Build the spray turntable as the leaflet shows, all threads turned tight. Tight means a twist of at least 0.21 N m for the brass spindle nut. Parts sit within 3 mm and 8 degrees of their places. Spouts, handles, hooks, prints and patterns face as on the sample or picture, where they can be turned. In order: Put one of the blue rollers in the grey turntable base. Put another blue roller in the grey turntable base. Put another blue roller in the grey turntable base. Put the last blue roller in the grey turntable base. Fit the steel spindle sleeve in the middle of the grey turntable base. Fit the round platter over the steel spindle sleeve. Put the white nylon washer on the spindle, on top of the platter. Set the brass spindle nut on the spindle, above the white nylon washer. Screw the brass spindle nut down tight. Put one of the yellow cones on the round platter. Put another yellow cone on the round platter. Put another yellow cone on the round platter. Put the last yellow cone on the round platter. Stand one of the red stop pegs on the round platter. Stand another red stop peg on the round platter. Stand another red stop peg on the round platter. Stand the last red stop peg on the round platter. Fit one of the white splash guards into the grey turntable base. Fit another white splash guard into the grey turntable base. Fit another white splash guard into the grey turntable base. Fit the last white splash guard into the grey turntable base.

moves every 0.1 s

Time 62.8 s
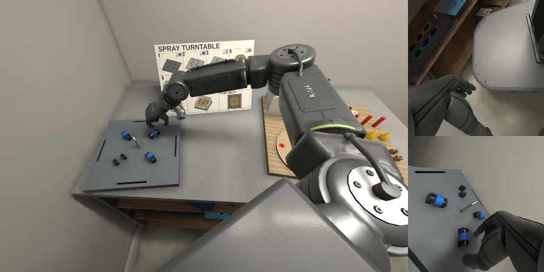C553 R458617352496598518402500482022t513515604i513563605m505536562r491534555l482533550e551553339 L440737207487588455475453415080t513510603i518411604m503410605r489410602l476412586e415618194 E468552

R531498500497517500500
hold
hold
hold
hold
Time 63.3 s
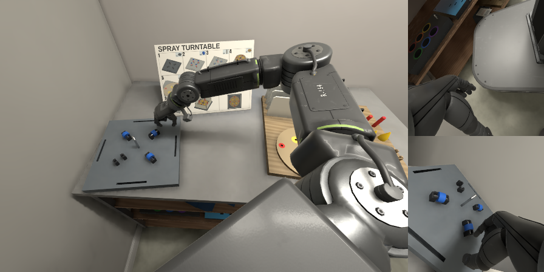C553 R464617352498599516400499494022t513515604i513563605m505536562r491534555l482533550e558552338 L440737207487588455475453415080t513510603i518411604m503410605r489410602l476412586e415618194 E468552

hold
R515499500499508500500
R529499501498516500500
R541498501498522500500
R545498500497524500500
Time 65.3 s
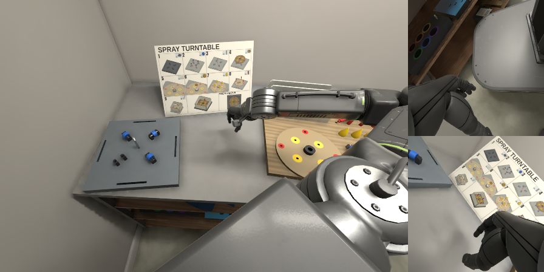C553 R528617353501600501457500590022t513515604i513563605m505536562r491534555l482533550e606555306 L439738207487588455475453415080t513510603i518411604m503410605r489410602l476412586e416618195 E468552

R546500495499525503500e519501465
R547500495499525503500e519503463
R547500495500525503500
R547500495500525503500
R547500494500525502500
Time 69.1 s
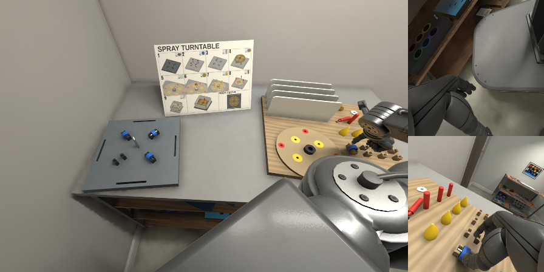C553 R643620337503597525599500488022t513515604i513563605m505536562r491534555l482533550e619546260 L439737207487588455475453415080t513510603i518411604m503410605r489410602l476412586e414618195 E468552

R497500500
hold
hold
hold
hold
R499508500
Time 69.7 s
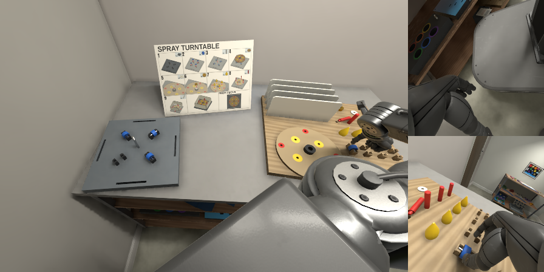C553 R642620337503597525599500488022t513515604i513563605m505536562r491534555l482533550e619546260 L439737207487588455475453415080t513510603i518411604m503410605r489410602l476412586e414618195 E468552

R499517500501501501500
R499523501
R499523501
R499516500
R500508499
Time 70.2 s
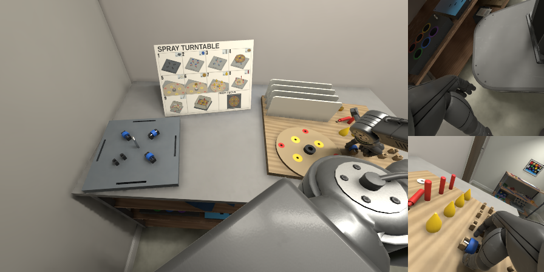C553 R642629337503597526599501487022t513515604i513563605m505536562r491534555l482533550e619548263 L439737207487588455475453415080t513510603i518411604m503410605r489410602l476412586e414618195 E468552

hold
hold
hold
Rt500505500i500495500
hold
Ri500495500
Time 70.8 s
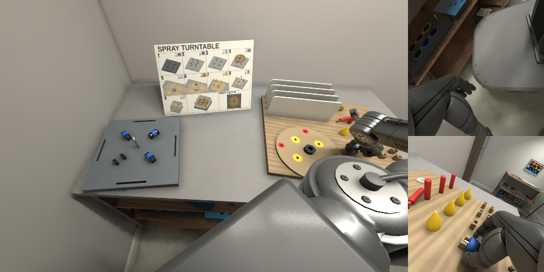C553 R642629337503597526599501487016t513519604i513559605m505536562r491534555l482533550e620549263 L439737207487588455475453415080t513510603i518411604m503410605r489410602l476412586e414618195 E468552

Rt500504500i500495500
Ri500495500
Rt500499500i500495500
Rt500502499i500497499
Rt500507498i501493498m500500499r500500499l500500499
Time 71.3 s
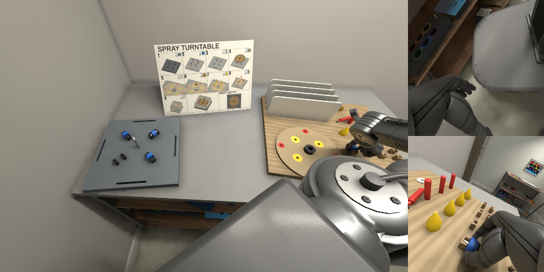C553 R642629337503597526599501487014t513519604i513555606m505536562r491534555l482533550e620549263 L439737207487588455475453415080t513510603i518411604m503410605r489410602l476412586e414618195 E468552

Rt501513497i502490497m500500497r500500497l500500498
Rt501513497
R499496500i501489497m500500497l501500498
R499490500m500500497r500500498l501500498
R494484503500498500500r500500498
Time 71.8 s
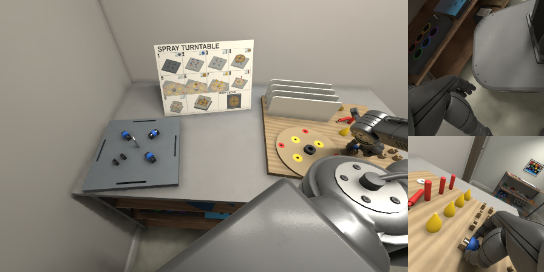C553 R642627337503597526599501487011t513522604i513555605m505536557r492534552l483533547e619548263 L439737207487588455475453415080t513510603i518411604m503410605r489410602l476412586e414618195 E468552

R484481509500495500500m500500497r500500498l500500498
R471481517500491500500
R456482526500487500500m500500498r500500498l500500498
R446483532500483500500e499492521
R440485534500481500500m500501498r500501498l500501498e498492527
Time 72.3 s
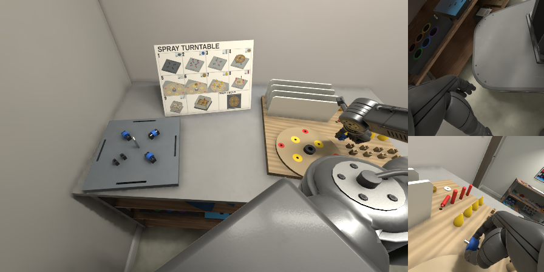C553 R628620346499597526600500503011t513522604i512555605m505536554r492534549l482533545e619546266 L439737207487588455475453415080t513510603i518411604m503410605r489410602l476412586e415618195 E468552

R438486533500480500500e497490530
R436488531500480500500e496491531
R435488530500480500500
R434489529500479500500r500501499l500501499
R434489527500479500500e496511528
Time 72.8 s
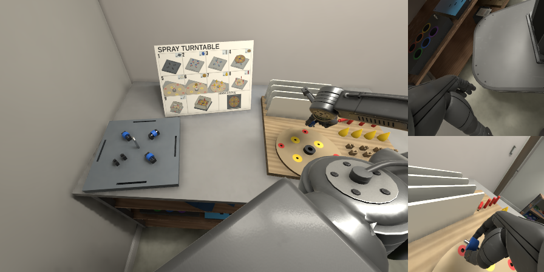C553 R601616358492597524595500531012t513522604i512555605m505537553r492535548l482535543e618544279 L439737207487588455475453415080t513510603i518411604m503410605r489410602l476412586e415618195 E468552

R433489525501479501500
R433489524501478501500
R432489522501478501500
R431489519500477500500
R430489517500477500500
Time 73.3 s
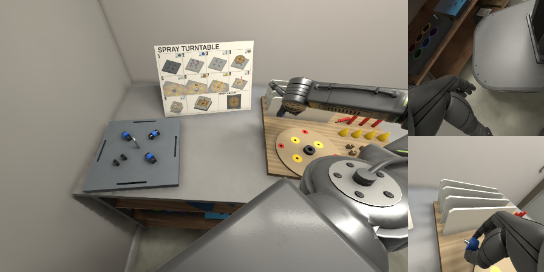C553 R573612367485597521581500558012t513522604i512555605m505537553r492535547l482535543e614549292 L439738207487588455475453415080t513510603i518411604m503410605r489410602l476412586e416618195 E468552

R430490515500477500500
R430490512500477501500
R429490510500476501500
R429490507500476501500
R428489504501476500500
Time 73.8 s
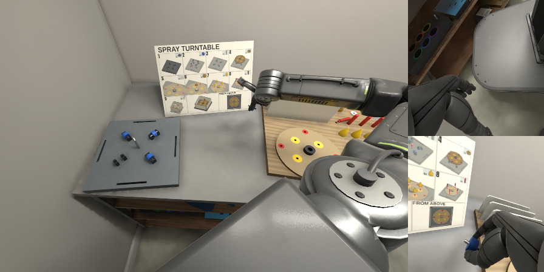C553 R547609371479597515560501580012t513522604i512555605m505537553r492535547l482535543e606553307 L439738207487588455475453415080t513510603i518411604m503410605r489410602l476412586e416618195 E468552

R428489501501476500500
R428490498501476501500
R429490496500475501500
R429490493500475501500e467506531
R429491490500475500500e466504530
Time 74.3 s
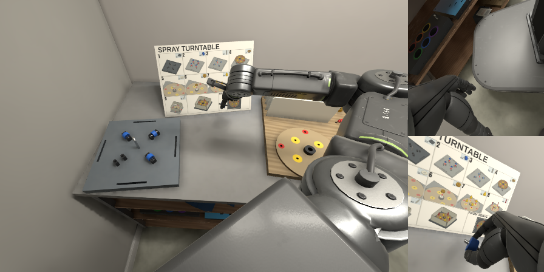C553 R518605370475597507530501595012t513522604i512555605m505537553r492535547l482535543e594557320 L439738207487588455475453415080t513510603i518411604m503410605r489410602l476412586e416618195 E468552

R429491487500476500500e464504529
R430492484500476501500e461504527
R430493481500476501500e460505525
R431494478500475501500e458504523
R432495475501475501500e456503521
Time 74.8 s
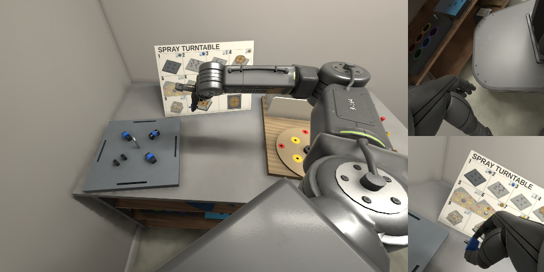C553 R487602363474597497492501600012t513522604i512555605m505537553r492535547l482535543e577559331 L440738207487588455475453415080t513510603i518411604m503410605r489410602l476412586e416618194 E468552

R433496472501476501500
R434498470500477500500
R435499467500477500500
R437501465500477500500
R438503463500477501500i502488497m500501500r500501499e452503509
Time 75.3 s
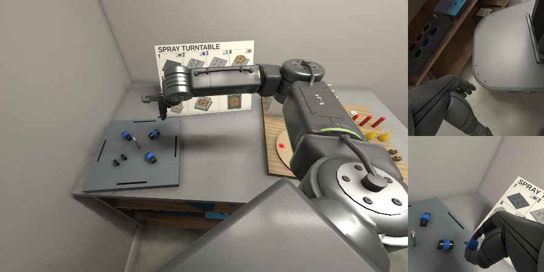C553 R460602350477597489460501592011t513522604i513555605m505537553r492535547l482535543e558561338 L440738207487588455475453415080t513510603i518411604m503410605r489410602l476412586e416618194 E468552

R439505461500477501500
R440508460500478501500
R442511459500479501500
R444516458500479501500
R448524458500480501500
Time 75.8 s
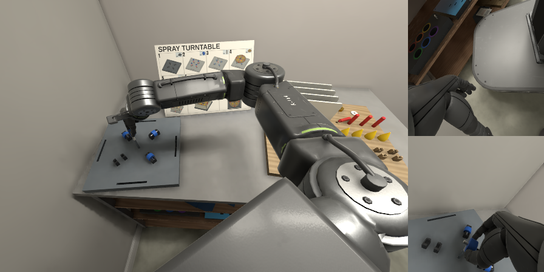C553 R436606333481597483434501575011t513522604i513555605m505538553r492536547l482535542e537563339 L440737207487589455475453415080t513510603i518411604m503410605r489410602l476412586e416618194 E468552

R453533460500482501500
R463538467500486501500
R476539477500491501500
R488532487500495501500
R496520494
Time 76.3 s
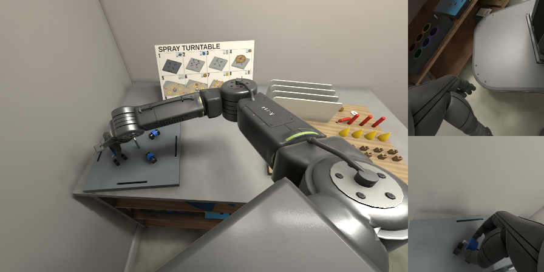C553 R425619322484597480423501564011t513522604i513555605m505538553r492536547l482535542e524572335 L440737207487589455475454415080t513510603i518411604m503410605r489410602l476412586e416618194 E468552

R500509498500499500500
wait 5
R502499500
hold
R502499500
hold
hold
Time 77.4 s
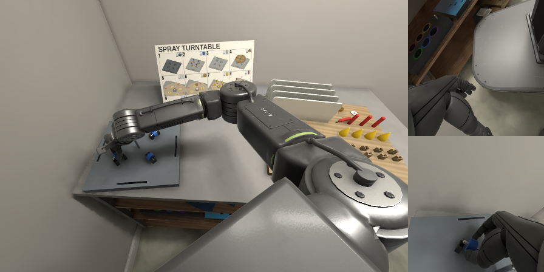C553 R424622322484597479423501563011t513522604i513555605m505538553r492536547l482535542e523573334 L440737207487589455475453415080t513510603i518411604m503410605r489410602l476412586e416618194 E468552

R501504500500500501500
R500508501
R500510501
R500510501
R501509501
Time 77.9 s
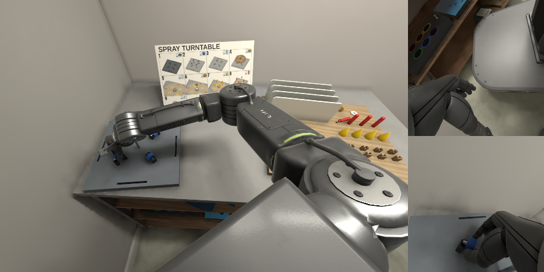C553 R424624322483596479423500563012t515522604i513555605m505538553r492536547l482535542e523575334 L440737207487589455475454415080t513510603i518411604m503410605r489410602l476412586e416618195 E468552

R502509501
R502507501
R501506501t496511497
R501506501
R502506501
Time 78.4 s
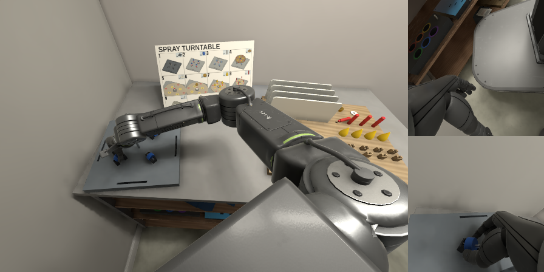C553 R423626322483596479423500563012t516521604i513554605m505538553r492536547l482535542e523576334 L440738207487589455475454415080t513510603i518411604m503410605r489410602l476412586e416618195 E468552

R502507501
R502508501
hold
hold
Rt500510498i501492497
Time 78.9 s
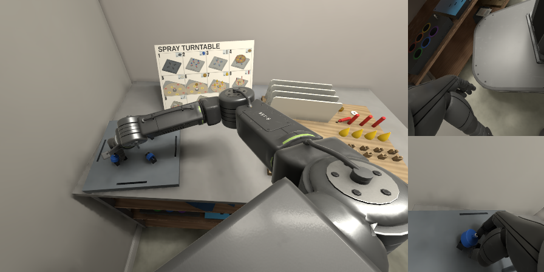C553 R424628322483596479423500563000t512530602i514545603m505538553r492536547l482535542e523577333 L440737207487588455475453415080t513510603i518411604m503410605r489410602l476412586e416618194 E468552

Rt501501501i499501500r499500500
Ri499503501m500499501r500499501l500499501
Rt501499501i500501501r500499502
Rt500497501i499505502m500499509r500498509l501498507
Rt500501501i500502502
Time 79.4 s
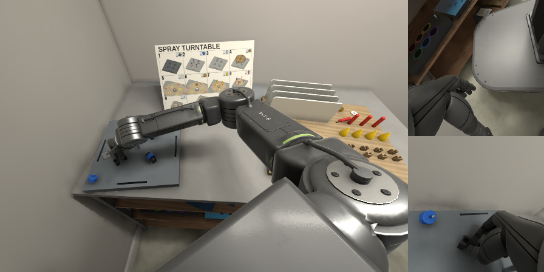C553 R424628322483596479423500563000t513530603i514547604m505537556r492534550l482534545e523577333 L440737207487589455475453415080t513510603i518411604m503410605r489410602l476412586e416618194 E468552

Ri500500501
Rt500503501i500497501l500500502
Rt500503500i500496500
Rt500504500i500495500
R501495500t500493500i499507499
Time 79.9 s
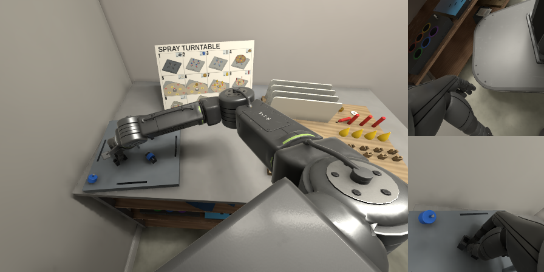C553 R424628322483596479423500563000t513533604i514545606m505537562r492534556l482533550e523577333 L440737207487589455475453415080t513510603i518411604m503410605r489410602l476412586e416618194 E468552

R501487499501500499500t500487500i499514499
R498481494503500497500t500484500i499517499
R493480485508499493500e478482498
R489483476512498490500e466479494
R486487471515498488500e456480488
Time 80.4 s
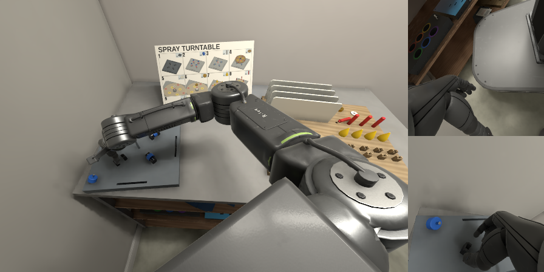C553 R422622317491599488422501562021t513516604i513563605m505537562r492534556l482533550e518572332 L440738207487589455475453415080t513510603i518411604m503410605r489410602l476412586e416618194 E468552

R484489468517498487500e453479484
R483492467517497486500e449476479
R482493468518497486500e445471473
R479494471518497486500e445472467
R476495474518497487500e446478461
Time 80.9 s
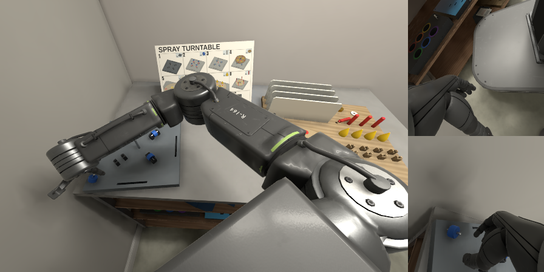C553 R415620306510599513420501560021t513516604i513563605m505537562r492534556l482533550e497563324 L440738207487589455475453415080t513510603i518411604m503410605r489410602l476412586e416618195 E468552

R473498476518497487500e447481454
R475501480516498488500e453485453
R479503484513498491500e465490460
R486504490509499494500e475495469
R493503495506499497500e488499483
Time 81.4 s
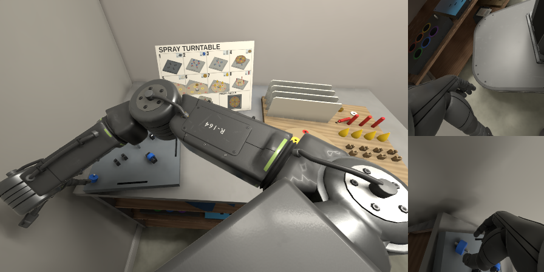C553 R406621300523592531418501558021t513516604i513563605m505537562r492534556l482533550e481557307 L440738207487589455475454415080t513510603i518411604m503410605r489410602l476412586e417618195 E468552

hold
hold
R501499499
hold
R502500500
R504508502499503500500
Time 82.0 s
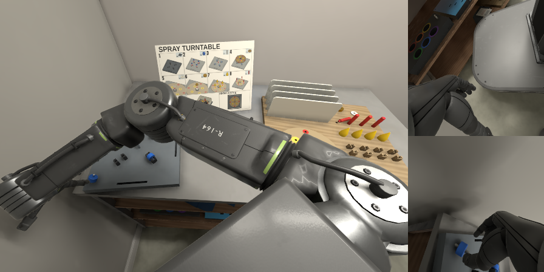C553 R406620299523591533418500557021t513516604i513563605m505537562r492534556l482533550e479556305 L440738207487589455475454415080t513510603i518411604m503410605r489410602l476412586e416618195 E468552

R506517505499505500500
R507522507
R507522508500503500500
R506515506e502514501
hold
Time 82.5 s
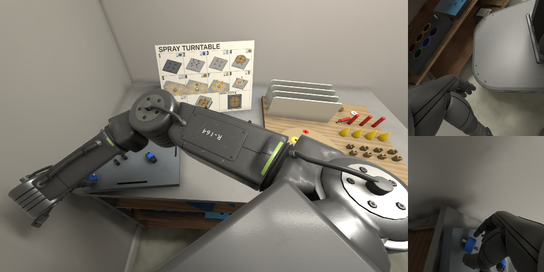C553 R408628302525591532421501561021t513516604i513563605m505537562r492534556l482533550e480561305 L440738207487589455475453415080t513510603i518411604m503410605r489410602l476412586e416618195 E468552

hold
hold
hold
Rt500503500i500498500
Rt500505500i500496500
Rt500505500
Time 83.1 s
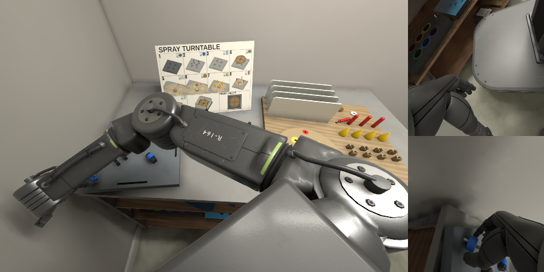C553 R408629302525591532421501561017t513519604i513560605m505537562r492534556l482533550e480563305 L440738207487589455475454415080t513510603i518411604m503410605r489410602l476412586e416618195 E468552

Rt500504500i500496500
Rt500504500i500497500
Ri500497500
Rt500500499i500499500
Rt500504499i500495499m500500499r500500499l500500499
Rt500509498i501491498m500500497r500500497l500500498
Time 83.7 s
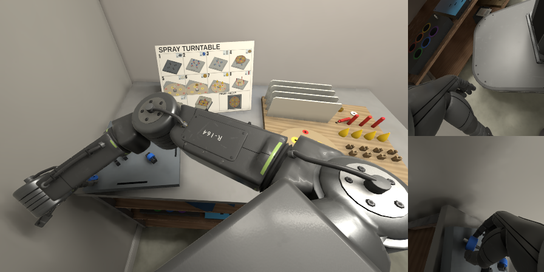C553 R408629302525591532421501561013t513522604i513558605m505537562r492534556l482533550e480563305 L440738207487589455475454415080t513510603i518411604m503410605r489410602l476412586e416618195 E468552

Rt501511497i502489497l501500498
R501498499m500500497l501500498
R501493499t501511497i501489497m500500497r500500498l501501498
R502488500500500501500r500500498e500488502
R505485502497500503500m500500497r500500498l500500498e505490510
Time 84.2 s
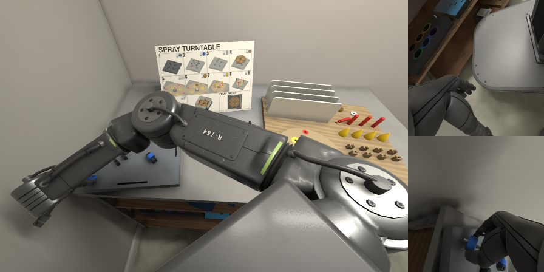C553 R408628302525591532421501561011t513523604i513557605m506537557r492534552l483533547e480562306 L440738207487589455475453415080t513510603i518411604m503410605r489410602l476412586e417618195 E468552

R508485505494500505500e514493519
R514486511489501509500m500500498r500500498l500500498e525501531
R519487516486501512500m500500498r500500498e538507540
R523490520484501513500e544506542
R523491521483501514500m500501498r500501498l500501499e548505540
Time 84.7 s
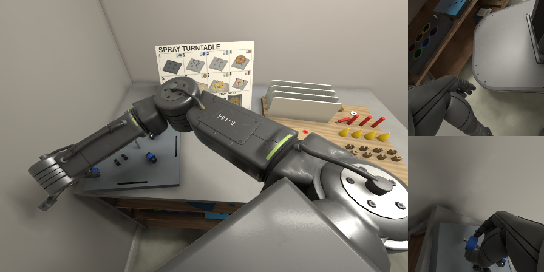C553 R412623306514597518421500562011t513523604i512557605m506537554r492534549l482534544e491561318 L440738207487589455475453415080t513510603i518411604m503410605r489410602l476412586e416618195 E468552

R523493521482501515500e549505536
R522494522482501515500e550506532
R521495523482501515500
R520497524482501515500
R519499524482501515500
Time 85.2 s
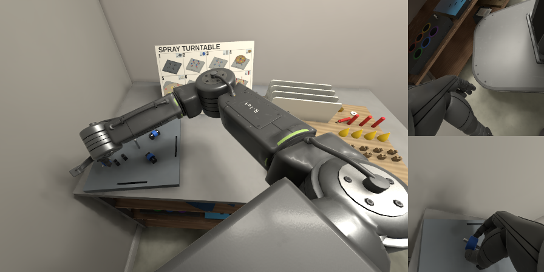C553 R420621315494600492422500563012t513523604i512557605m506538552r492535548l482535544e511564331 L440738207487589455475453415080t513510603i518411604m503410605r489410602l476412586e416618195 E468552

R518501523483501514500
R516504519485501512500
R512506514488501510500
R508505508
hold
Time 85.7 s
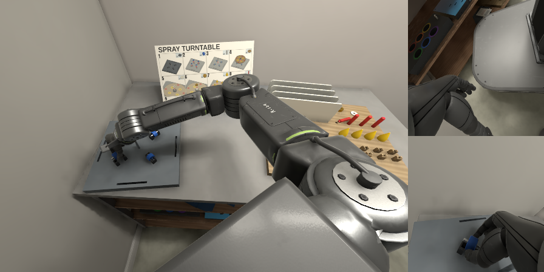C553 R424622321479594474423500564012t513523604i512557605m506538552r492535548l482535544e525570335 L440738207487589455475453415080t513510603i518411604m503410605r489410602l476412586e416618194 E468552

R502501501
R501500500499500501500
hold
hold
hold
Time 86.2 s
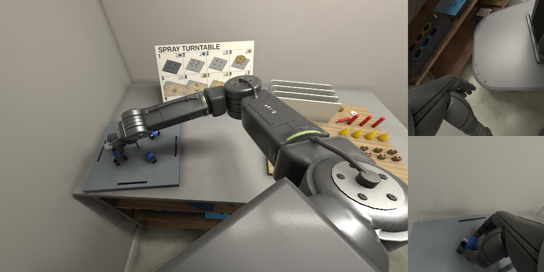C553 R425622322477593472423500564012t513523604i512557605m506538552r492535548l482535544e526570336 L440738207487589455475453415080t513510603i518411604m503410605r489410602l476412586e416618194 E468552

R501504499
R501508499499501501500
R501511499
R501510500
R501508500
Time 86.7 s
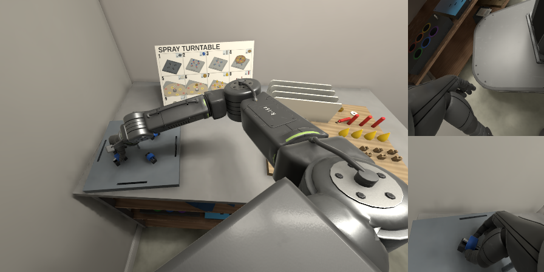C553 R425625322476593471423501564012t513523604i512557605m506538552r492535548l482535544e527573335 L440738207487589455475453415080t513510603i518411604m503410605r489410602l476412586e416618194 E468552

R501505500
R501504500
R501503499
hold
hold
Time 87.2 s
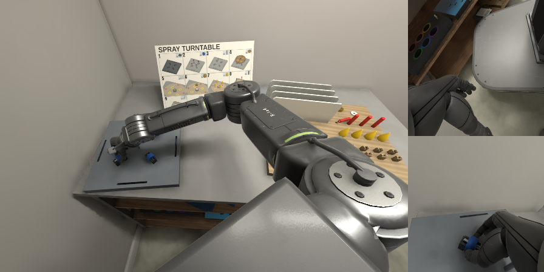C553 R425627322476593471423500564012t513523604i512557605m506538552r492535548l482535544e526574335 L440738207487589455475453415080t513510603i518411604m503410605r489410602l476412586e416618194 E468552

hold
hold
R501500500e499496501
R501502500
R501503500
R501503500
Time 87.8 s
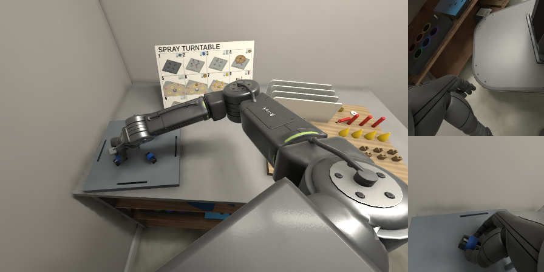C553 R425628322476593471423500564012t513523604i512557605m506538552r492535548l482535544e526573335 L440738207487589455475453415080t513510603i518411604m503410605r489410602l476412586e416618194 E468552

hold
R501501499
hold
hold
hold
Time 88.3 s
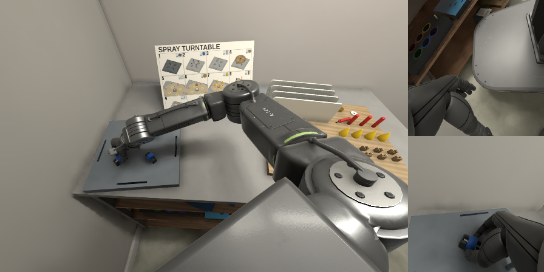C553 R425629322476593471423500564011t512523604i512557605m506538552r492535548l482535544e526573335 L440738207487589455475453415080t513510603i518411604m503410605r489410602l476412586e416618194 E468552

hold
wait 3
R501499499t501505499i501495499
Rt501500500i500499500
R501498499t500499500i500501500
Rt500498500i500501500
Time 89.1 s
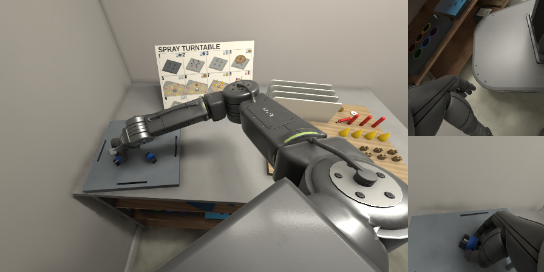C553 R425629322476593471423500564013t512522604i512558605m506538552r492535548l482535544e526573335 L440738207487589455475453415080t513510603i518411604m503410605r489410602l476412586e416618194 E468552

Rt500498500i500502500
R501497499t500497500i500502500
R501490499t500494500i500505500m500499504r500500502l500499502
R501483499t500494500m500498506r500501504l500499503
R501478500m500498506r500499505
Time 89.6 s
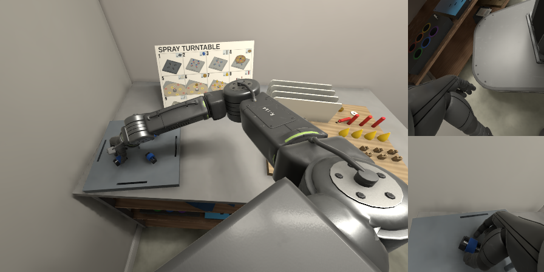C553 R425626321476593471423500564021t512516604i512563605m506537556r492535550l482534545e526572335 L440738207487589455475453415080t513510603i518411604m503410605r489410602l476412586e416618194 E468552

R501477500i500502500m500500505r500500502l501498503
R501483499m500501504r500500502
Rr500500502l500499502
Rl500500501
hold
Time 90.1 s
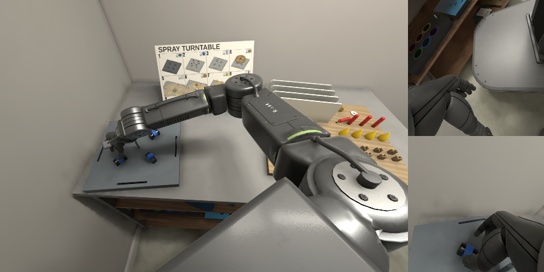C553 R425620322476593471423500564024t512514604i512565605m506537562r492534554l482532548e527569336 L440738207487589455475453415080t513510603i518411604m503410605r489410602l476412586e416618195 E468552

Rr500500501l500501501
hold
Rt500499501i501501501m500500501
Rt500494501i502507501m499500510
Rt500485501i504515501m498510528
Rt501480499i505520499m499535539
Rt501482498i505514499m500546532
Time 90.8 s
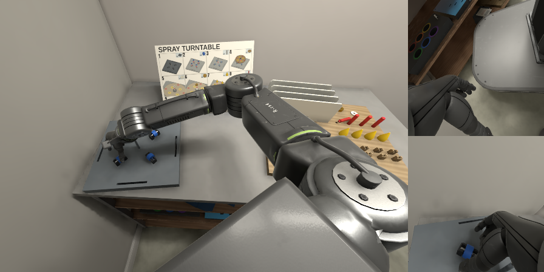C553 R425620321476593471423500564041t512504605i515577607m504541583r492534555l482533550e527569336 L440738207487589455475453415080t513510603i518411604m503410605r489410602l476412586e416618194 E468552

Ri504509498m501537515
Rm502524502
Rm501511499
Rt500499500
hold
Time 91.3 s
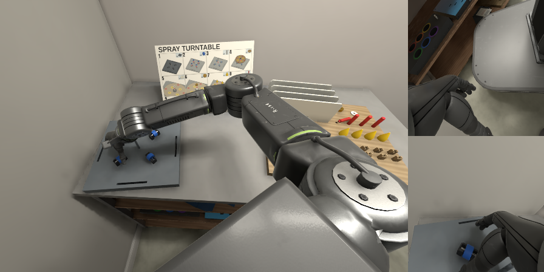C553 R425620321476593471423500564080t513489603i520589604m505589605r492534555l482533550e527569336 L440738207487589455475453415080t513510603i518411604m503410605r489410602l476412586e416618194 E468552

R503492502t500511501i500495501m500495500
R507480505501501500500t500513501i500489501m500489500
R517470513501502499500t500512501i500487501m500489500
R530464523501503499500t500511500i500489500m500489500e529476508
R543466532502504498500t500513500i500489500m500488500e541474508
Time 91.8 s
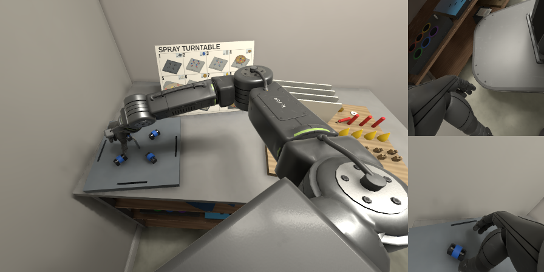C553 R431611327476593473425500566055t513506605i520574606m505575606r492534555l482533550e532565338 L440738207487589455475453415080t513510603i518411604m503410605r489410602l476412586e416618195 E468552

R552471537502504498500t500512500i500490500m500488500e552476506
R558478538502505498500t500505500i500491500m500489500e555482502
R561483538502506497500t500503500i500495500m500495500e558486498
R563487536503506497500i500498499m500499499e558488494
R565490534503506497500t500508499i500497499m500497499r500500499l500500499e557489490
